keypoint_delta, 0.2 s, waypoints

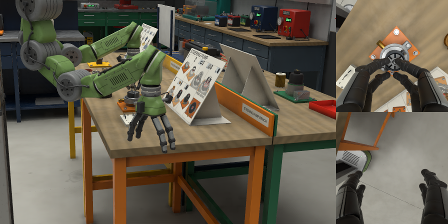R -41 483 1334, 1 100 0, 74 -1 -67, 126, tips 18 -74 147, 18 74 147, -18 74 147, -18 -74 147. L -148 485 2081, 0 100 0, 50 0 86, 10, tips 18 14 147, 18 -13 147, -18 -11 146, -18 10 147. Base. Camera 589, 1 28 96, 100 -2 0

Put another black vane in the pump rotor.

R500500500 L507490455500499493499499505t500500500i500500500m500499500r500502500 B500500500
